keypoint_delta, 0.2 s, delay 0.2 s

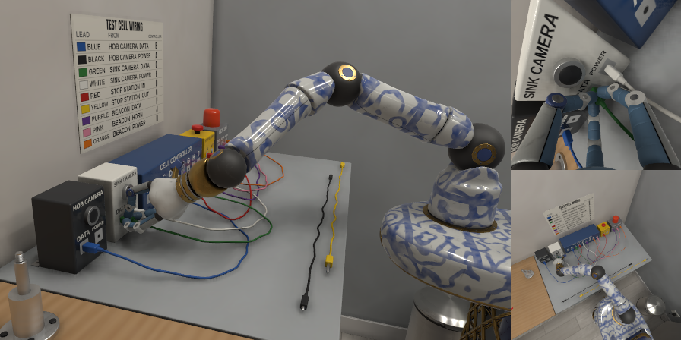R -239 381 775, -80 56 22, 54 83 -13, 5, tips 0 -6 141, 13 3 144, -12 3 144. Base. Camera 433, 2 32 95, 100 -7 0

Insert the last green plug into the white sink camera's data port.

R502501499503503500498495501t500499500i501501500m499501500 B500500500
